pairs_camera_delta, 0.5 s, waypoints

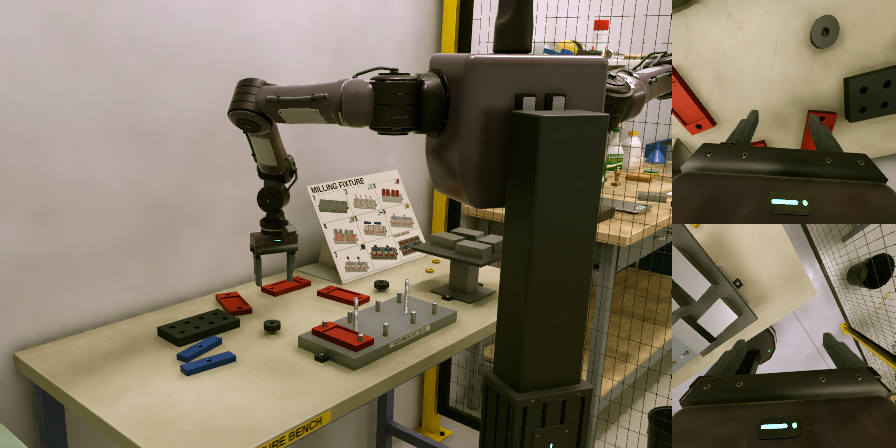R 566 -62 1847, -2 97 25, 95 -6 30, 110. L -154 138 1711, -1 97 24, -90 9 -42, 72. Base. Camera 1500, 1 -97 -25

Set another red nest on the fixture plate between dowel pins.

R: position x=+0 y=-1 z=-3 rotation rx=+0.1 ry=+0.0 rz=+0.0 | L: position x=+0 y=+0 z=-2 rotation rx=+0.1 ry=+0.0 rz=+0.0 | base forward=+29 left=+1 turn_left=+0.0
